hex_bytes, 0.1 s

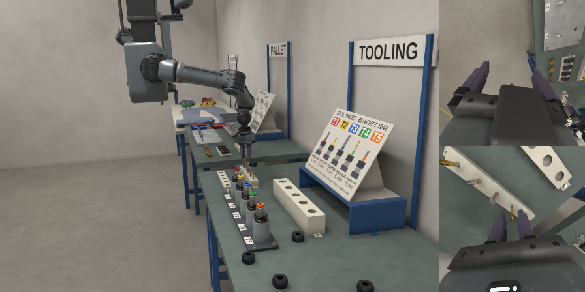R 113 519 1787, 0 100 0, -85 0 53, 27. L -352 281 2351, 0 100 0, 97 0 -26, 94. Base. Camera 1446, -1 25 97, 100 5 0

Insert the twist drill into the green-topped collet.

803805829800800800B7C800800800800800800000800800800
